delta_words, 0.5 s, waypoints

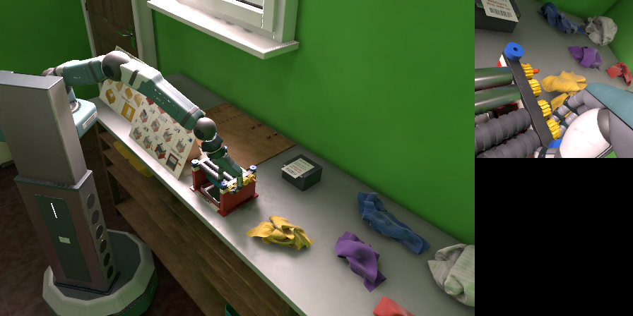R -15 903 1056, -16 99 3, 92 16 -37, 30, tips 16 28 124, 20 76 125, 3 68 126. Base. Camera 1890, 1 59 80, 100 -2 0

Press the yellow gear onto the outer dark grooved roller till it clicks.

R right 2 away 1 tipleft 1 close 15t500526489i500477494m502486495 B500500500
